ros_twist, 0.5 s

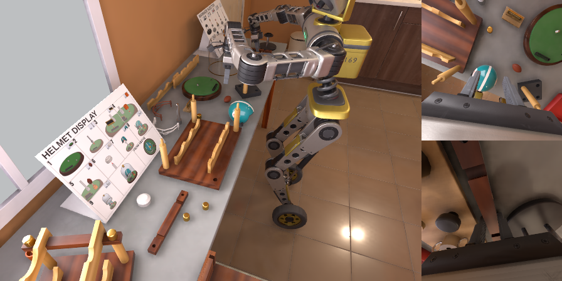R 296 -685 15, -25 4 -97, -15 -99 0, 25. L 420 101 205, 8 4 -100, 6 -100 -3, 49. Base. Camera 301 1150 785, 13 -73 -67, -98 -18 0

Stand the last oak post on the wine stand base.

right_twist: {linear: {x: 0.000, y: 0.000, z: 0.000}, angular: {x: 0.00, y: 0.00, z: 0.00}}
right_gripper: {position: 0.000}
left_twist: {linear: {x: -0.090, y: -0.210, z: 0.011}, angular: {x: -0.02, y: 0.09, z: -0.37}}
left_gripper: {position: 0.049}
cmd_vel: {linear: {x: 0.000, y: 0.000}, angular: {z: 0.000}}
